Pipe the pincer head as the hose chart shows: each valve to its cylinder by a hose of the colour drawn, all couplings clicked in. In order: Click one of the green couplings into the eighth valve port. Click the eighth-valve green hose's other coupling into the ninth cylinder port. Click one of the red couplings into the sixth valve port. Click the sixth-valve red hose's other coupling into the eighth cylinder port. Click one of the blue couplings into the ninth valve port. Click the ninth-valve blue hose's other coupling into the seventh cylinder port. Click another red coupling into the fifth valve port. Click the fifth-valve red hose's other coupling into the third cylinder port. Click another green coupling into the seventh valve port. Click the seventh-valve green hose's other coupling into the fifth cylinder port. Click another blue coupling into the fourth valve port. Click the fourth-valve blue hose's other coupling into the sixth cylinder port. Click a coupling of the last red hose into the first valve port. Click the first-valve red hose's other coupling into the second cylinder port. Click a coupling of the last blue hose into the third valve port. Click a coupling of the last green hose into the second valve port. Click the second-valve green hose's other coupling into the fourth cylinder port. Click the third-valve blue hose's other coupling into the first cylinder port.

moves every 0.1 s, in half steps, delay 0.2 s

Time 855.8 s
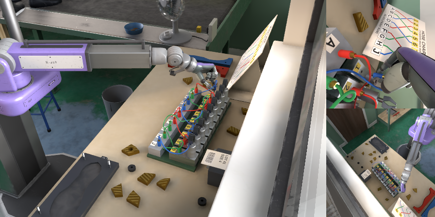C538 R544719567552570452565503576000t515536622i516560622m507533570r492529564l483531557e477679568

hold
R498498498
hold
R496500499502500498500
R494504499507500494500
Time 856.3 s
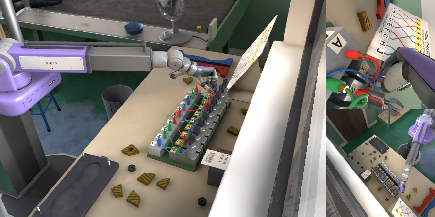C538 R544721567552570452565503576000t515537622i516561622m507533573r492529565l483531558e477680568

R494506499509500494500
R496506499507500494500
R498504498
R498504498
R498502498
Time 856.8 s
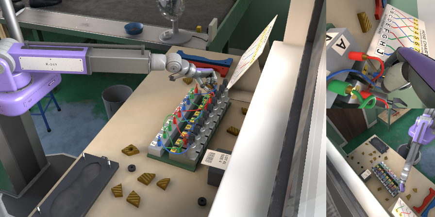C538 R544723567555571455565497576000t515537622i516561622m507533573r492529565l483531558e475683567

hold
Rt501509497i501492498l501500502
hold
hold
hold
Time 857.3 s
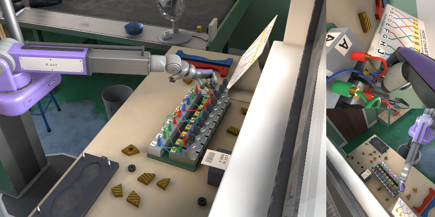C538 R544723567555570455565497576000t515537622i516561622m507533573r492529566l483531558e475683566

hold
hold
hold
hold
hold
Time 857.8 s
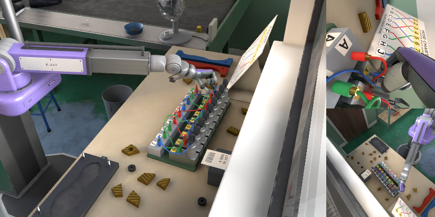C538 R544723567555570455565497576000t515537622i516561622m507533573r492529566l483531559e475683567

hold
hold
hold
R498498500
R498500500
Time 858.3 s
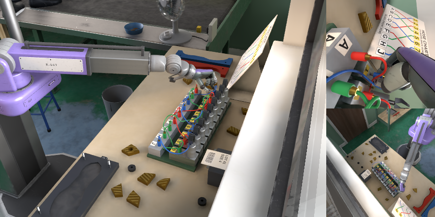C538 R544723567555570455565497576000t515537622i516561622m507533573r492529566l483531559e475683567

hold
R500500498
R500502498
R500502498
R500502498
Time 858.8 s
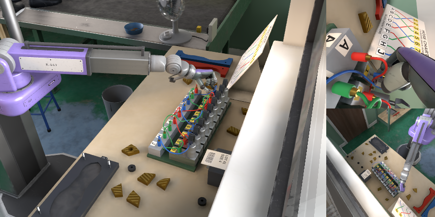C538 R544724567555570455565497576000t515537622i516561622m507533573r492529566l483531559e475684567

R500502498t502511497i501490498m500500499l501500500
Rt502512496i501488497m500500498r500500497
Rt503513495i502486496l500500499
Rt503514494i502485496m500500498
Rt504516493i503483495
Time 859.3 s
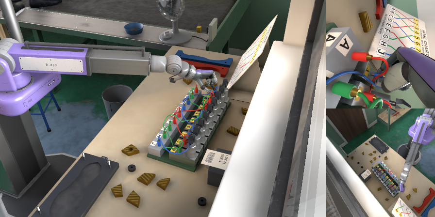C538 R544724567555570455565497576000t513538622i516562622m507533572r492529565l483530558e475684567

hold
R498502498t503517493i503481494
hold
R498504498t504517493
hold
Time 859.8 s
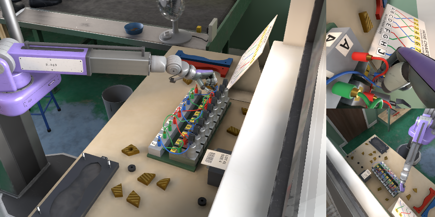C538 R544724568555570455565497576000t513539621i516561622m507533570r492529564l482530557e475684567

R499506496
R499508496
hold
hold
hold
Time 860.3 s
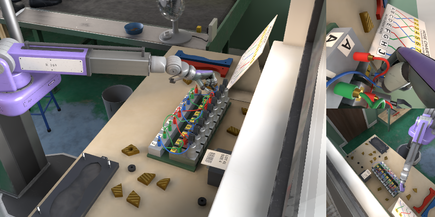C538 R544725567555570455565497576000t512539621i516561622m507533570r492529564l482530557e475685567

hold
R500506498t505518492i503481494
R500508498
hold
R499508496
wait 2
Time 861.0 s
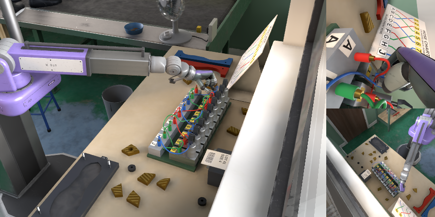C538 R544725568555570455565497576000t511539621i516561622m507533570r492529564l482530557e475685567

hold
R499504496t506516494i503482495
R499500496t506515494
R497498497i503483495
R495496497t506515494
hold
Rt505515494i502484495
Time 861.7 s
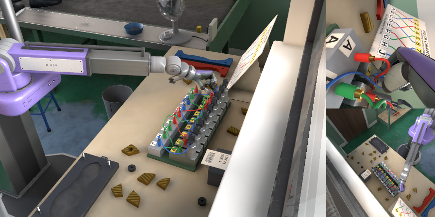C538 R543725568555570455565497576000t512539621i517560622m507533570r492529564l482530557e474685567

hold
Ri502485495
hold
R498498498
R498494498
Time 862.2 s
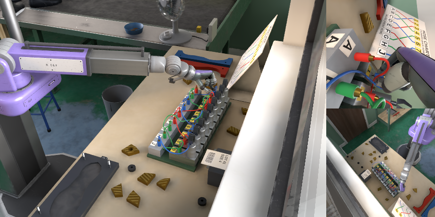C538 R543725568555570455565497576000t512538622i516560622m507533570r492529564l482530557e474685567

R498490498
R498488498t504513495i502487496
R503488497t503509497i501492498
R511488495t503508498i501494499m500500501l501501501
R521490495m500500503r500501500l501501502
